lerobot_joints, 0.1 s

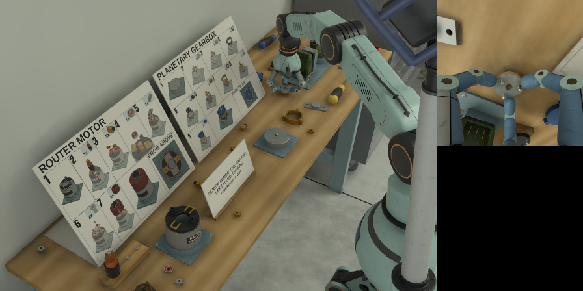R joints 39 64 44 6 65 -39, 506 -438 17, -1 0 -100, 100 -4 -1, 38, tips 0 -30 132, 22 13 131, -22 12 132. Torso joints 256. Base. Camera -99 986 1086, 40 -64 -66, -85 -52 0
{"j1.pos": 39.2, "j2.pos": 64.5, "j3.pos": 44.2, "j4.pos": 5.8, "j5.pos": 65.1, "j6.pos": -39.3, "grip.pos": 27, "thumb_x.pos": 0.0, "thumb_y.pos": -29.7, "thumb_z.pos": 132.1, "index_x.pos": 22.1, "index_y.pos": 13.0, "index_z.pos": 131.5, "middle_x.pos": -22.2, "middle_y.pos": 12.4, "middle_z.pos": 131.7, "t1.pos": 255.6, "forward.pos": 0.0, "left.pos": 0.0, "turn_left.pos": 0.0}

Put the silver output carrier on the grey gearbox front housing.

{"j1.pos": 39.1, "j2.pos": 63.1, "j3.pos": 46.5, "j4.pos": 5.9, "j5.pos": 64.3, "j6.pos": -39.3, "grip.pos": 16, "thumb_x.pos": 0.0, "thumb_y.pos": -24.4, "thumb_z.pos": 129.7, "index_x.pos": 14.9, "index_y.pos": 8.6, "index_z.pos": 127.4, "middle_x.pos": -15.1, "middle_y.pos": 8.7, "middle_z.pos": 127.5, "t1.pos": 255.6, "forward.pos": 0.0, "left.pos": 0.0, "turn_left.pos": 0.0}
